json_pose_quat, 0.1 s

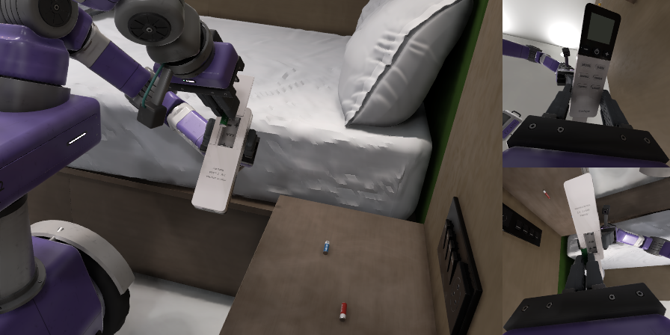R 454 -6 401, 19 71 -68, -98 16 -10, 9. L 450 47 337, 21 -80 57, 98 15 -15, 53. Camera 634 -641 626, -19 88 -43, 96 25 9
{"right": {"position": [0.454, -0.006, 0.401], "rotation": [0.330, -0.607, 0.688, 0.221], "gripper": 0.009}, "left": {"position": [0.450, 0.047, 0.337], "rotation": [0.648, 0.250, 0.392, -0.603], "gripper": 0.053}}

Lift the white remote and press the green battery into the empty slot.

{"right": {"position": [0.454, 0.006, 0.394], "rotation": [0.338, -0.619, 0.672, 0.225], "gripper": 0.000}, "left": {"position": [0.448, 0.043, 0.339], "rotation": [0.651, 0.243, 0.384, -0.608], "gripper": 0.042}}
